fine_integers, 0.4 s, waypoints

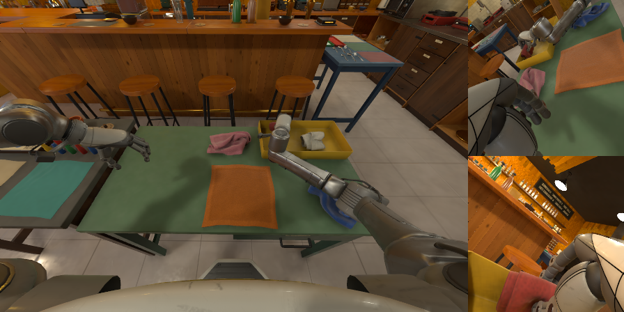R 802 -251 872, 60 -24 -77, 71 -29 64, 12, tips 16 34 134, 24 62 136, 6 63 136, -12 60 131. L 451 341 1002, 0 0 -100, -50 87 0, 71, tips 12 -8 134, 25 -94 136, 6 -95 135, -12 -95 131. Base. Head 0 50. Camera 132 1 1415, 64 0 -77, 0 -100 0
80177,-25051,87210,20845,14107,5170,1239,1580,3403,13446,2443,6210,13561,637,6314,13555,-1156,6008,13081,45106,34136,100235,-8144,30325,31,7070,1152,-756,13413,2519,-9438,13554,638,-9453,13506,-1153,-9490,13118,0,0,0,-16,8715

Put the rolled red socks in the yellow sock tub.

79252,-24687,86872,20982,14221,5057,79,1783,5426,12855,2284,5136,13170,606,5638,13265,-1137,5786,13004,45150,34147,100217,-8142,30316,74,7148,1133,-769,13412,2505,-9487,13555,582,-9491,13533,-1150,-9507,13119,-1,-17,0,-11,8715
